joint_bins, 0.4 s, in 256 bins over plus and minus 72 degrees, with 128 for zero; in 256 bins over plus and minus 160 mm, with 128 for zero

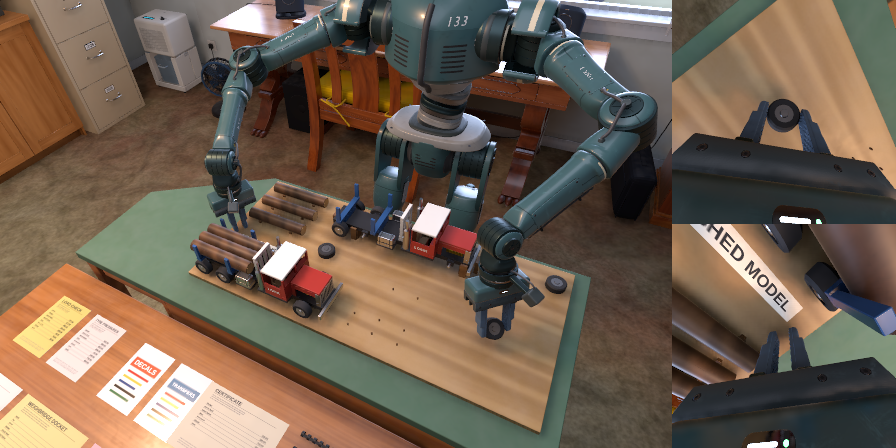R joints 67 49 -89 70 -99 69 -37, 515 -355 24, 0 0 -100, 87 -50 0, 16. L joints 86 43 -115 78 -103 61 86, 554 334 63, 18 18 -97, 69 -72 0, 43. Torso joints 500. Base. Camera 1116 342 845, -61 -39 -69, -49 87 -6

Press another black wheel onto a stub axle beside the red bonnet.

128 128 128 128 128 128 128 36 122 119 139 112 166 150 73 72 128 128 128 128
